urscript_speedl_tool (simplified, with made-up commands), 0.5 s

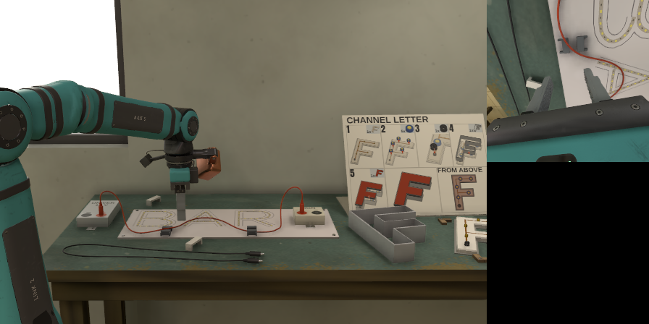R -159 471 1374, 1 100 0, -11 0 99, 52. Camera 533, 0 24 97, 100 0 0

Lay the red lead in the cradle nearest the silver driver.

speedl(in_tool([0.127, -0.001, 0.022, 0.00, -0.01, 0.24]), a=5)
rq_move(205)
